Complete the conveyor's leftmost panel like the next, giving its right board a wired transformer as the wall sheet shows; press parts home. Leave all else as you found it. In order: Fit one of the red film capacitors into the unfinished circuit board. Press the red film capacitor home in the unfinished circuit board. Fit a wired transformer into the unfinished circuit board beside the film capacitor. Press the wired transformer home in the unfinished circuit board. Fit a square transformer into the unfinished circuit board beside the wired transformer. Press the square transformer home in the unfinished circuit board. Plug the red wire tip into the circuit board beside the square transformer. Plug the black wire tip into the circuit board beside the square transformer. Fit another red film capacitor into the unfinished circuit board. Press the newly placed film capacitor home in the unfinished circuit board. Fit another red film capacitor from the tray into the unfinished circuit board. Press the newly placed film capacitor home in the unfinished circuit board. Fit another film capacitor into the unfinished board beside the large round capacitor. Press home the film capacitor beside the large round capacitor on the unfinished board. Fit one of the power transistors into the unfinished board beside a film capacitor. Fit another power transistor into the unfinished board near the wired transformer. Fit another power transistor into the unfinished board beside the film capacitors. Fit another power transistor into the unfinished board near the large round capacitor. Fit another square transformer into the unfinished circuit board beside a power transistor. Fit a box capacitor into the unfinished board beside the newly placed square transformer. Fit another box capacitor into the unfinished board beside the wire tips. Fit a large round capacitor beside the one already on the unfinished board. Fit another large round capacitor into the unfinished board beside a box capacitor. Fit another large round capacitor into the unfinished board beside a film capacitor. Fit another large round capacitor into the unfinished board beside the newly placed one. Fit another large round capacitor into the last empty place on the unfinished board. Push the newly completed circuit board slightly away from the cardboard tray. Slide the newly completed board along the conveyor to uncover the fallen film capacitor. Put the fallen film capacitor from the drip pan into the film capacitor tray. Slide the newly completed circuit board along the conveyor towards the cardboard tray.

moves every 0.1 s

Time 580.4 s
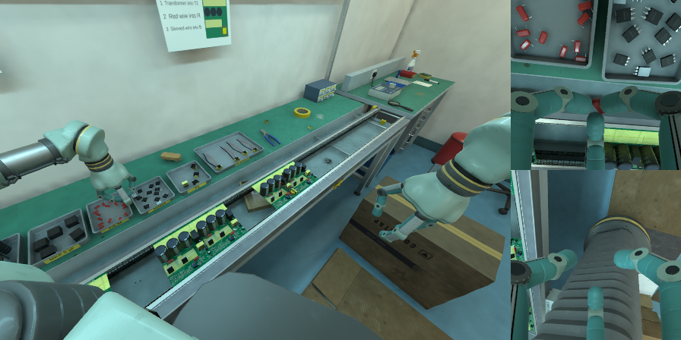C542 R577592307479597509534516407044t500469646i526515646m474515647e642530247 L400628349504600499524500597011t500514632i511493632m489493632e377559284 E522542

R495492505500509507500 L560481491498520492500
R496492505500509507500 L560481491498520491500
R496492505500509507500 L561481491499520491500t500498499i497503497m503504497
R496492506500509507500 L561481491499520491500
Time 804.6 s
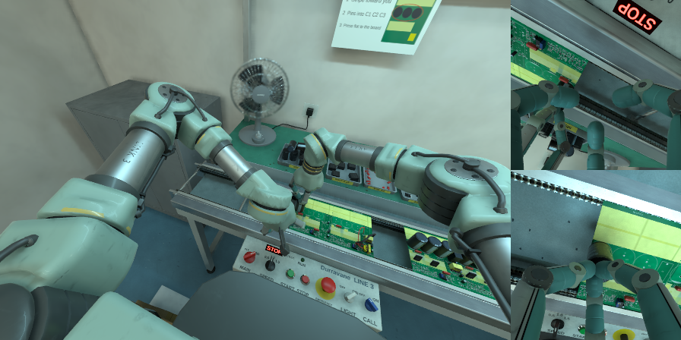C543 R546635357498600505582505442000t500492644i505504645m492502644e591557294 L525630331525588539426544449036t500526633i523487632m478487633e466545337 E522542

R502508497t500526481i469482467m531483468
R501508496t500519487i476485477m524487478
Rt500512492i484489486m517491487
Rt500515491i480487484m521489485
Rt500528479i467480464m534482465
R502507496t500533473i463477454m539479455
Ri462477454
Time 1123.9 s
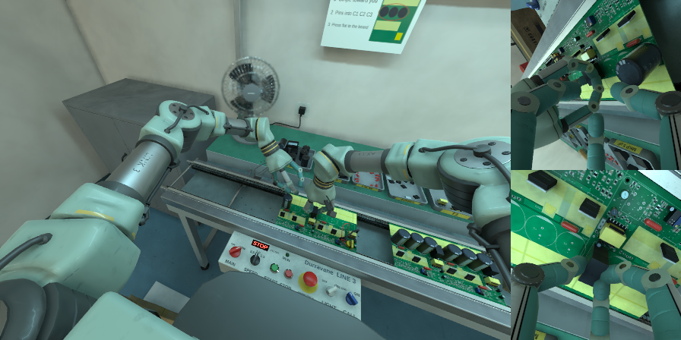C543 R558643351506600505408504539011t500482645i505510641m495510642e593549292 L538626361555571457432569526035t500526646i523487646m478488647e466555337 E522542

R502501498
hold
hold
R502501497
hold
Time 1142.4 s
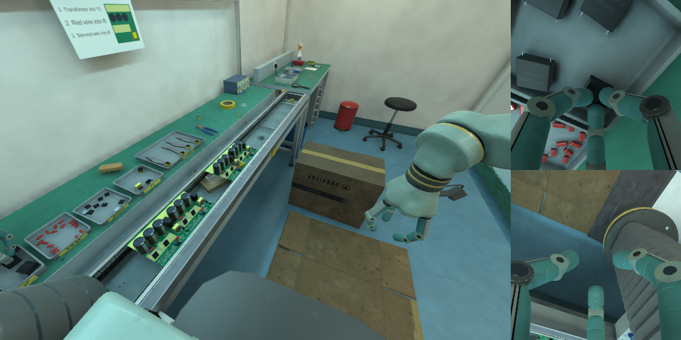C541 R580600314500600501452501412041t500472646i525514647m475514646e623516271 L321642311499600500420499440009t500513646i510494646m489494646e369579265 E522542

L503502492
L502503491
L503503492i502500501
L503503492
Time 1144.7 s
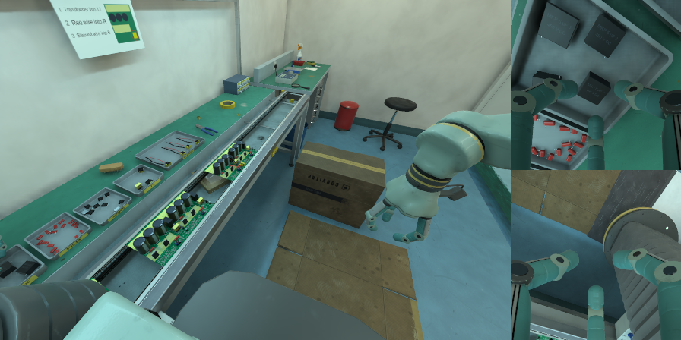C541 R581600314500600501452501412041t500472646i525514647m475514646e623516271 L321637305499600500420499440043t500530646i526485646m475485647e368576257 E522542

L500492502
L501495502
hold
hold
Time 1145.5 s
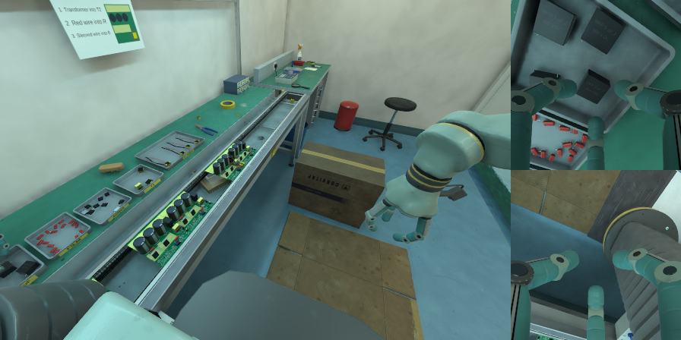C541 R581600314500600501452501412041t500472646i525514647m475514646e623516271 L321638306500600500419500442045t500530646i527485647m474485647e368575259 E522542

L502522504
L502517502500501500500e503512487
L502514501e503511486
L501511501
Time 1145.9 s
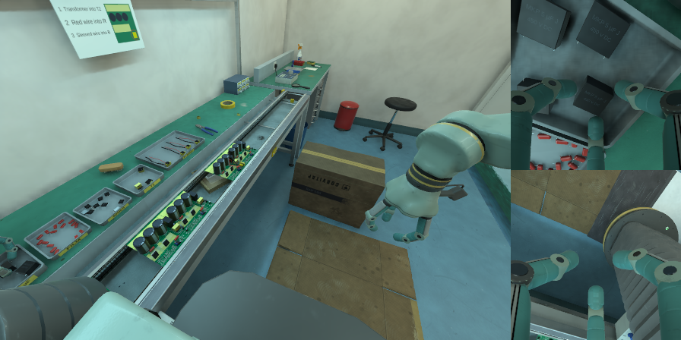C541 R581600314500600501452501412041t500472646i525514647m475514646e623516271 L321645306500600500417500444045t500530646i527485647m474485647e369579260 E522542

L501509501
hold
hold
hold
Lt500495500i496502500m504503500
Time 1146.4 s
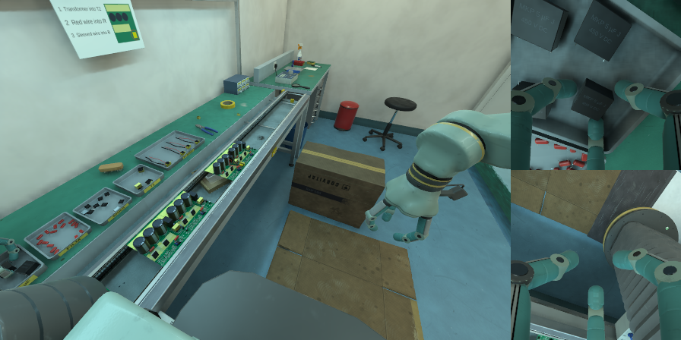C541 R581599314500600501452501412041t500472646i525514647m475514646e623516271 L321646306500600500417500444045t500530646i527485647m474485647e369580260 E522542

hold
Li496502500m504502500
Lt500499500i499500500m501500500
Lt500495498i493504497m507503497
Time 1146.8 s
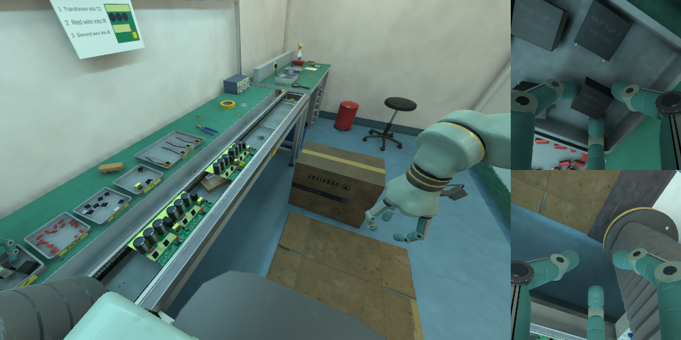C541 R581599314500600501452501412041t500472646i525514647m475514646e623516271 L321646306500600500417500444039t500527647i524486647m476486647e369580260 E522542

Lt500490496i487508494m513507494
Lt500487495i483510492m517510492
Lt500490496
Li484507493
Li484506493m516508493
hold
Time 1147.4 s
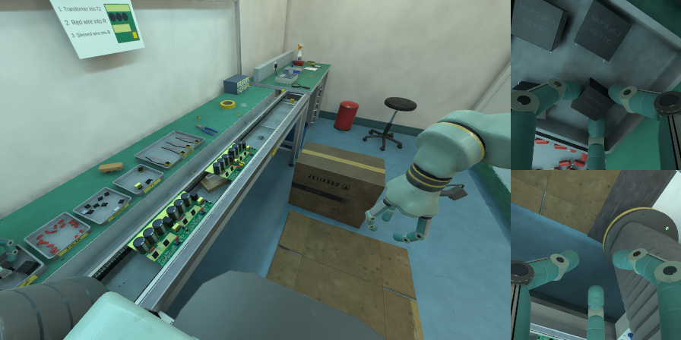C541 R581599314500600501452501412041t500472646i525514647m475514646e623516271 L321646306500600500417500444033t500523645i523489645m478488646e369580260 E522542

hold
R500499504501496502500 L502498501
R498497505501493503500 L502494501
R497495505502490504500 L502486501i483505493
R498495505502490504500 L502480501
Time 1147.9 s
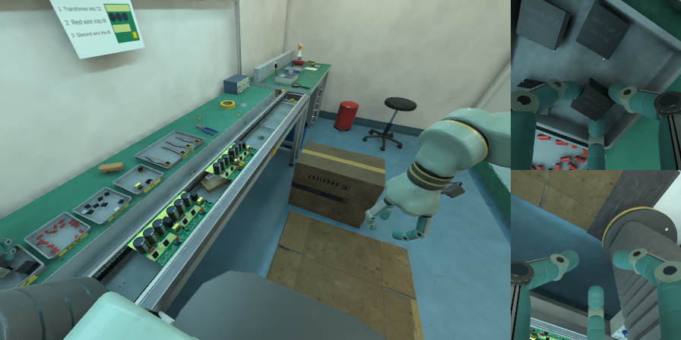C541 R580598315497600502459501409041t500472646i525514647m475514646e624516270 L321644306500600500417500444033t500523645i523488645m478488646e369579259 E522542

R498495505502490505500 L502476502
R498495506502490505500 L506476502
R498495506502490504500 L520475504e500491471
R498495506502490504500 L537475505e502496463
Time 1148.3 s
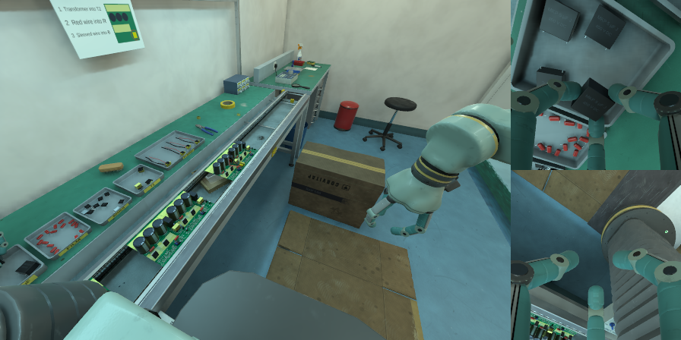C541 R578597316492600504469501405041t500472646i525514647m475514646e626517269 L322635307500600500417500444033t500523645i522488645m478488646e368574257 E522542

R498495505502490504500 L549475507
R498495505503490504500 L554477507499501499500
R498495505503490504500 L555480508499509498500
R498495506503490504500 L554484508499519496500
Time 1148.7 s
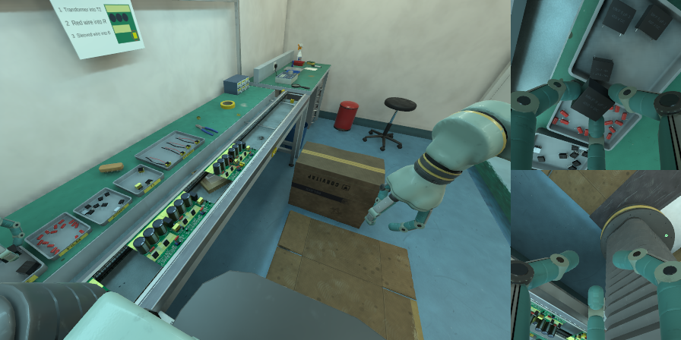C541 R577595317486599507484504401041t500472646i525514647m475514646e627518267 L342625309500600500416500446033t500523645i522488645m478488646e368572251 E522542

R498495506503490504500 L552488508499527495500i483504494m517507493e502492476
R498494506503490504500 L550490508499531494500e502493479
R498494505503490504500 L549490508499533493500e502494480
R498494506504490504500 L549490508500534493500
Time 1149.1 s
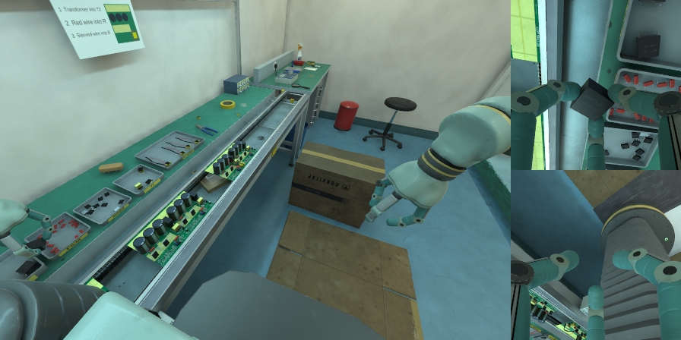C541 R575592318480598508496508400041t500472646i525514647m475514646e629520266 L360620311506600497402505481033t500523645i522487646m478488646e367568251 E522542

R498495506504490504500 L549490508500534493500
R498496506504491504500 L549491508501533492500
R498495505504491504500 L549491508501533492500
R498495505504491503500 L549491508502533492500e501499486
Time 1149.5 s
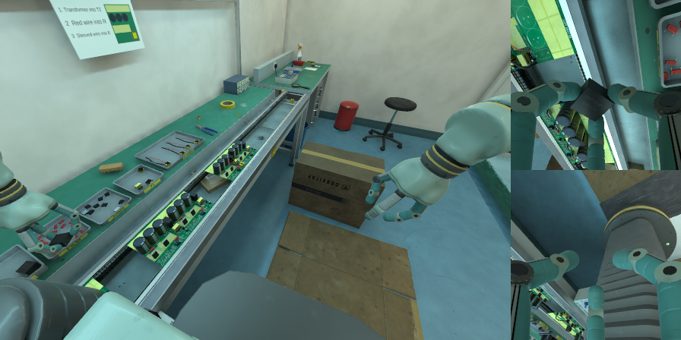C541 R573590319474596511508513401041t500472646i525514647m475514646e630521265 L378616314513599494404514524033t500523645i522487646m478488646e366565255 E522542

R498494505504490503500 L549491508503533492500t500492497i482505493m517507493
R498495506504490503500 L549491508504532491500
R498495506504490504500 L549491508504532491500
R499495505505491504500 L549490508504532491500
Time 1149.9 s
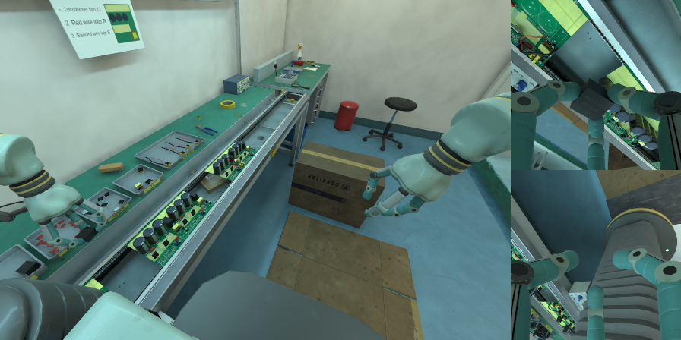C541 R572588320469594513520519404041t500472646i525514647m475514646e631523264 L397612316520598492424520562033t500522645i522487646m478487646e366564263 E522542

R499495505505491503500 L549490508505533491500e500504494
R498495505505491503500 L549490508506532491500
R498495505505490503500 L549491509506532491500
R498494506505490503500 L549491508506532491500
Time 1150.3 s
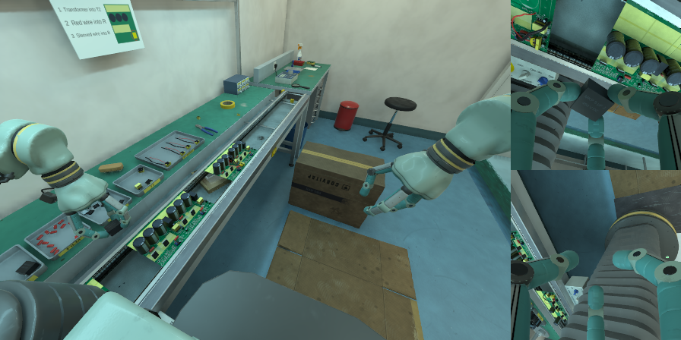C541 R570586321464592515530527408041t500472646i525514647m475514646e633525263 L414607318526596489458521588033t500522645i522487646m478487646e367563273 E522542

R498494506505491503500 L549491508507532490500
R499495506505491503500 L549490508508531489500
R499495505506491503500 L549490508508531489500
R499495505506491503500 L549490508509531490500
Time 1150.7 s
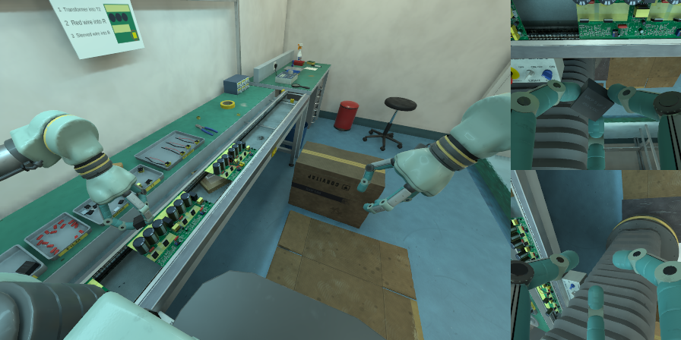C541 R569584322459590517540534415041t500472646i525514647m475514646e634526262 L432603321532594487500514599033t500522645i522487646m478487646e369560286 E522542

R498495505506491503500 L549490508510531490500t500493497i482505492m518506492
R498495505506491503500 L549489508510531489500
R498495506506491503500 L549489508510530489500
R499495505506492503500 L546489508510528489500
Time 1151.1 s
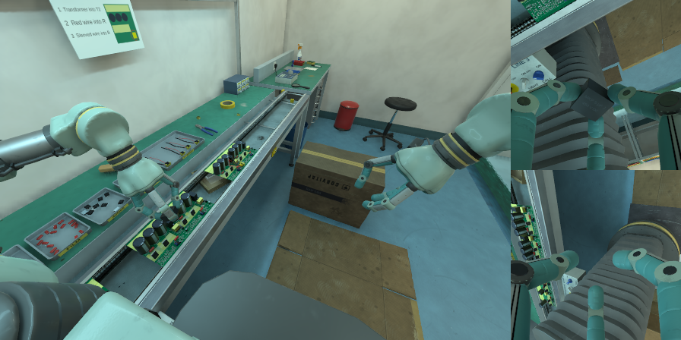C541 R567582323454587519548542423041t500472646i525514647m475514646e635528261 L450599323538591484540499592033t500522645i522487646m478487646e374556300 E522542

R500496505504495502500 L532493506507519492500
R501498503
hold
hold
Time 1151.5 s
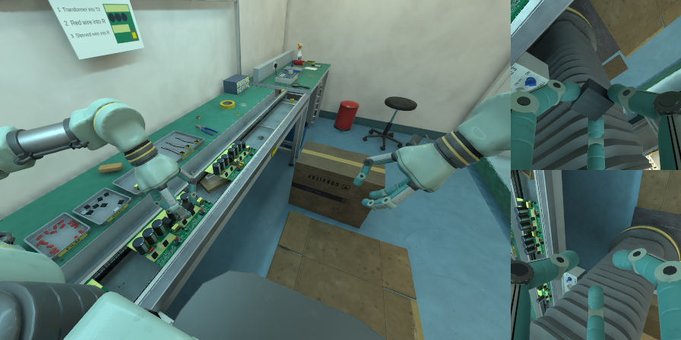C541 R566581324452585520551546427041t500472646i525514647m475514646e635529261 L458598324541589483554491583033t500522645i522487646m478487646e377554306 E522542

hold
R501499504502497501500 L519496504504511496500
R500497505504493502500 L536492507509521492500t500494498
R499495506506491502500 L549489508512528489500
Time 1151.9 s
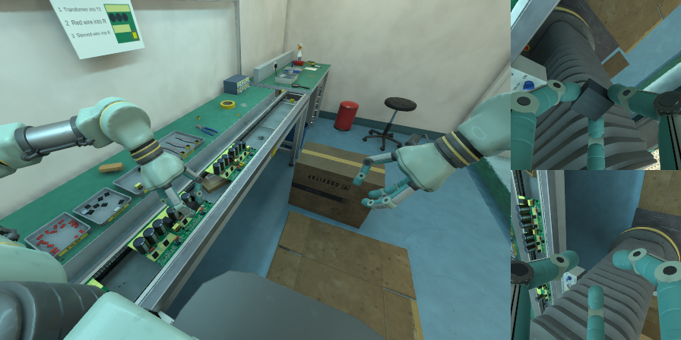C541 R566580324450584520553548430041t500472646i525514647m475514646e636530261 L464596325543588483563484576033t500522645i522487646m478487646e381553311 E522542

R500495506507491502500 L550489509513529489500e513486516
R499495506507492502500 L549488508513529488500i481504492
R498495505507492503500 L548488508514529488500
R498494505507492503500 L549488507514528487500
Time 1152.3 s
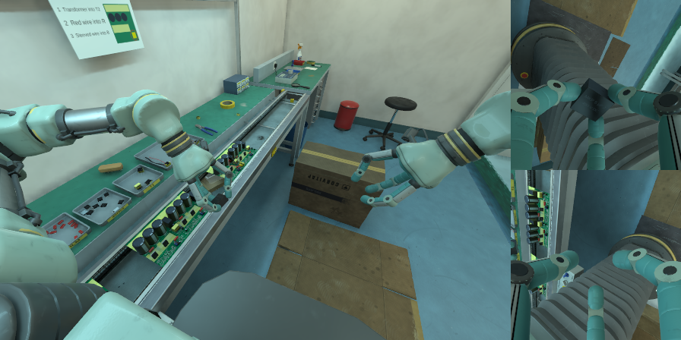C541 R565579325447582522558554439041t500472646i525514647m475514646e636532261 L480592327548586481581466548033t500523645i522487646m478487646e390547323 E522542

R498495505507492503500 L549489508514528487500
R499495506507492502500 L549489509515527487500
R498495506507492502500e506492482 L549489509516527487500m519506492
R498495506508492502500 L549489509516527487500
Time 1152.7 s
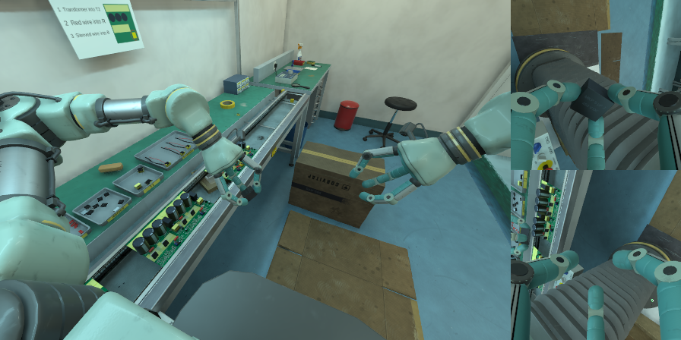C541 R563576326441577523563562453041t500472646i525514647m475514646e637534260 L500588330554581478583445504033t500522645i522487646m478487646e403545334 E522542

R498495505508492502500 L549488509516526487500e522489513
R498495505508492502500 L549489509517526486500t500495498i482504493e523489512
R498495506507493502500 L549489509518526486500
R496497507507494502500 L549489509518525486500
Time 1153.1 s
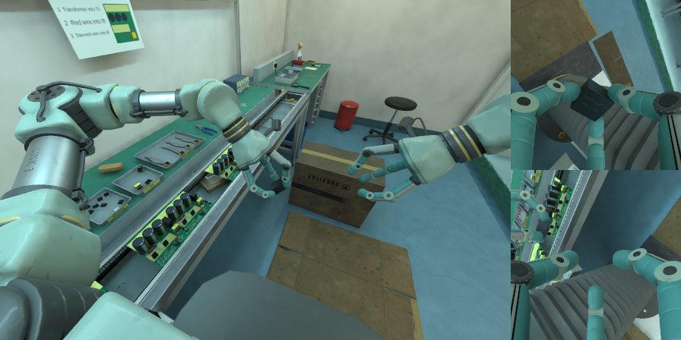C541 R561574327437573525565568466041t500472646i525514647m475514646e637535260 L518583332560576476568436465033t500523645i522487646m478487646e417544342 E522542

R494502507506494502500 L549490509518524486500i481504492
R491507508504496501500 L549496507516521487500
R490511508 L547504504514518490500
R491511508 L538513500509511494500m519505492
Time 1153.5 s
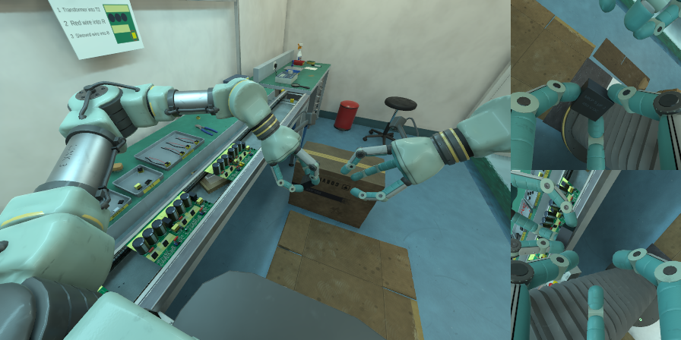C541 R558576329435571526566570473041t500472646i525514647m475514646e636538262 L536582333564572474543437435033t500523645i522487646m478487646e431546348 E522542

R494509506 L528517498
R497505505 L515514498i482504492
hold
hold
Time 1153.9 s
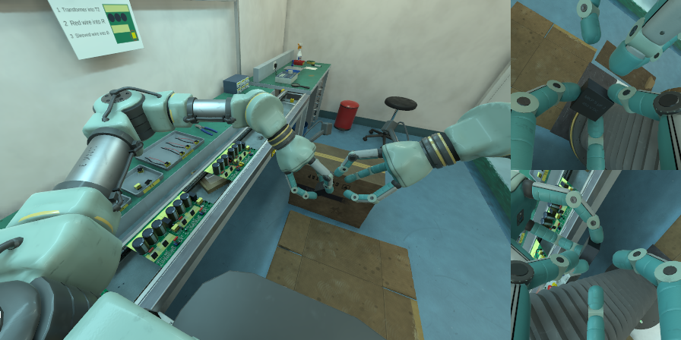C541 R555578330435571526566570473041t500472646i525514647m475514646e636539264 L543586332565571474539439431033t500522645i522487646m478487646e437549350 E522542

hold
L501501504500500500500
hold
B499499506
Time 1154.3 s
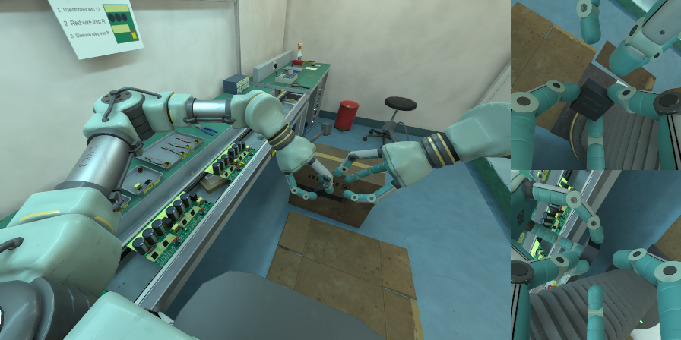C541 R555578330435571526566570473041t500472646i525514647m475514646e636539264 L543586332565571474539439431033t500522645i522487646m478487646e438549350 E522542

B498496517
B497493529
L501500502 B496490540
Lt500496499 B496488551
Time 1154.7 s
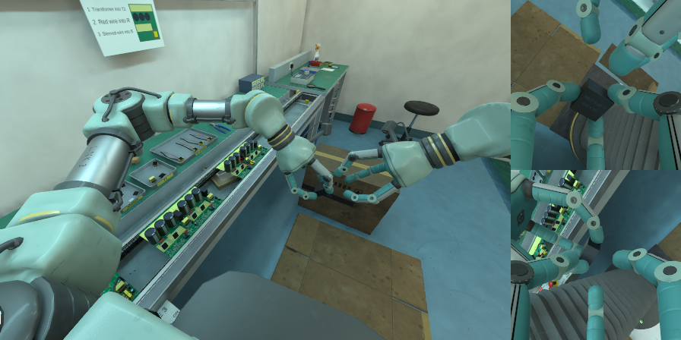C541 R556578329435571526566570473041t500472646i525514647m475514646e636539262 L543586331565571474539439431033t500522645i522487646m478487646e439549351 E522542

R502501502 B495486561
R502501503 B494484568
Li481504492 B493483573
B493482577
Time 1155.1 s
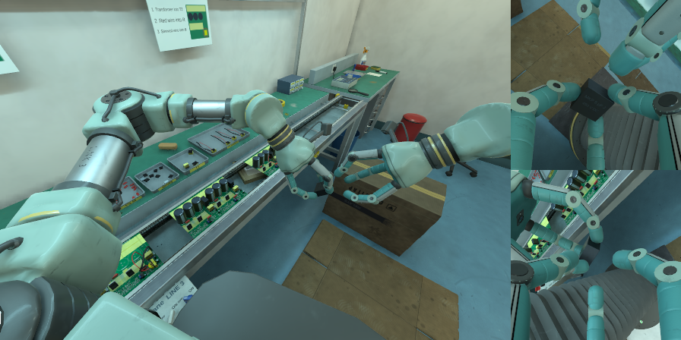C541 R555578329435571526566570473041t500472646i525514647m475514646e636539261 L543586332565571474539439431033t500523646i522487646m478487646e440549352 E522542

B493481580
B493481581
B494481579
B494482575
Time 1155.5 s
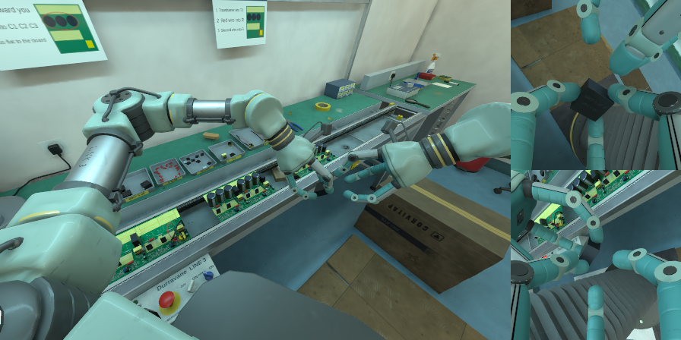C541 R556578330435571526566570473041t500472646i525514647m475514646e636539261 L543586332565571474539439431033t500523646i522487646m478487646e440549352 E522542

Lm520505491 B494484569
B494486562
Li482504493 B497486557
B499487549
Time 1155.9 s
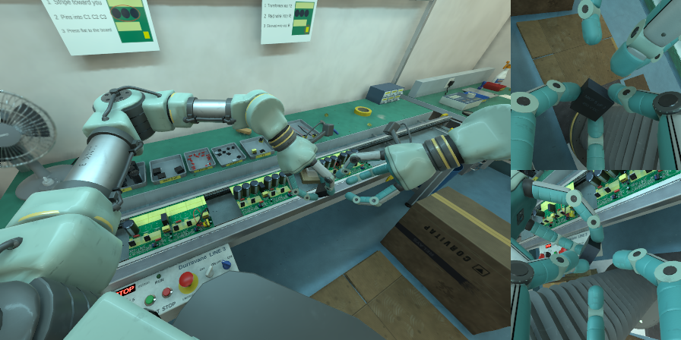C542 R557579326435572525567569473041t500472646i525514647m475514646e641539253 L545587328566570473538438432033t500523646i522487646m478487646e444548344 E522542

B500490535
L511498488 B500494519
B500497505
R501500498 B500499503
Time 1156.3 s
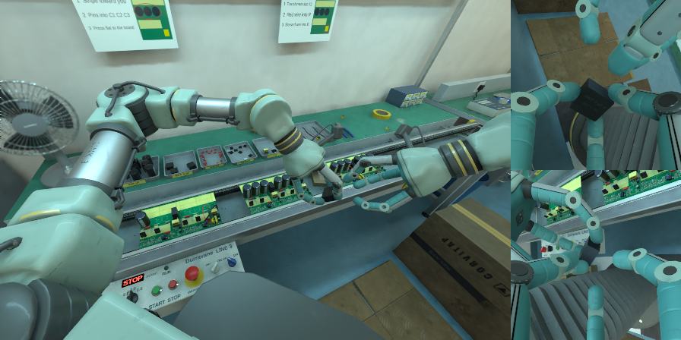C542 R559578322435571526566570473041t500472646i525514647m475514646e642539250 L546586324565571474539439430033t500523646i522487646m478487646e443546343 E522542

B500500512
B501501527
B502501540
B503502550
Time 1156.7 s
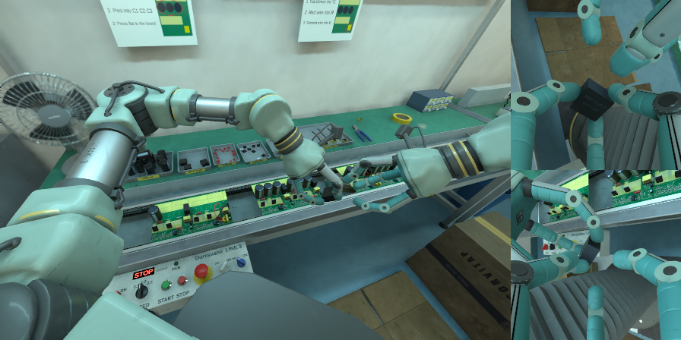C542 R559578321435571526566570473041t500472646i525514647m475514646e644539246 L547586323565571473539439431033t500523646i522487646m478487646e445545339 E522542

B503502559
B503502568
B502503576
B502504581
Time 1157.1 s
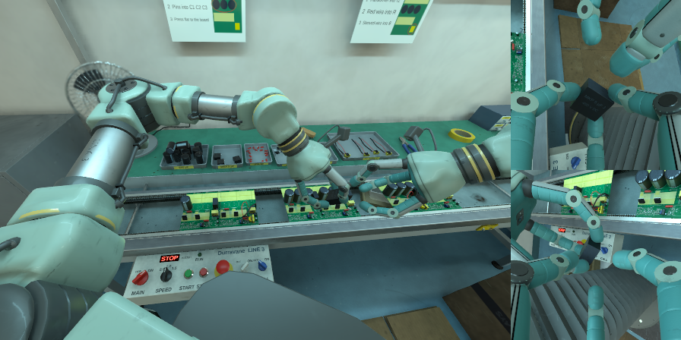C543 R561577316435571526566570473041t500472646i525514647m475514646e647538234 L548585318565571474539439431033t500523646i522487646m478487646e451543338 E522542

B502505583
B503504582
B503503579
B504503575
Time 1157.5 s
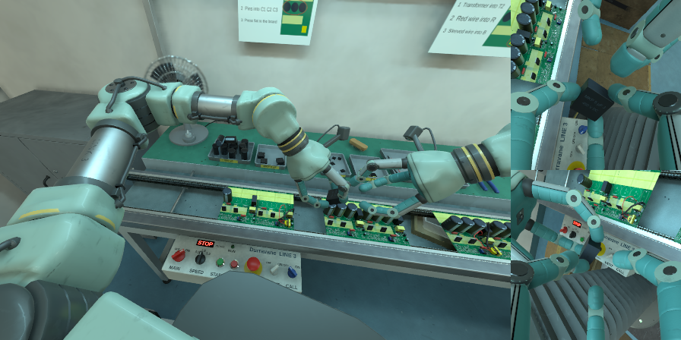C543 R561577316435571526566570473041t500472646i525514647m475514646e648538234 L548585319565571473539439431033t500523646i522487646m478487646e452543337 E522542

B503502570
B503501563
B502501554
B502501543
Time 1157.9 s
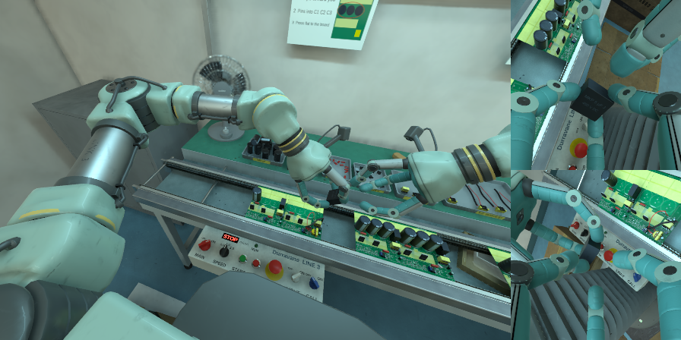C543 R561577316435571526566570473041t500472646i525514647m475514646e647538238 L548585319565571474539439431033t500523646i522487646m478487646e449543336 E522542

B501501532
B501501521
hold
hold
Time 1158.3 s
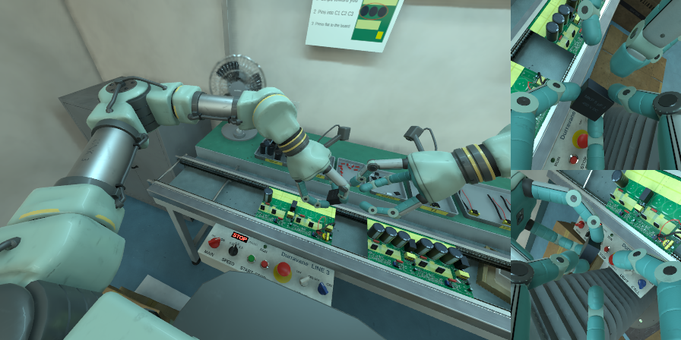C543 R561577316435571526566570473041t500472646i525514647m475514646e647538238 L549585319565571474539439431033t500523646i522487646m478487646e449543336 E522542

hold
hold
hold
hold
